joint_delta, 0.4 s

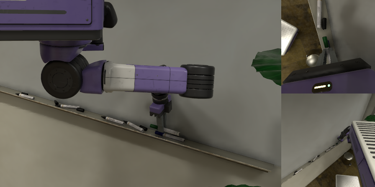R joints 21 91 -105 118 -109 67 -33, 723 274 905, 19 19 -96, 68 68 26, 15. Torso joints 426. Camera 256 -986 1548, 26 90 -34, 96 -26 4

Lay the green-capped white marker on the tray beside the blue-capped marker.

R600508494439540442342486
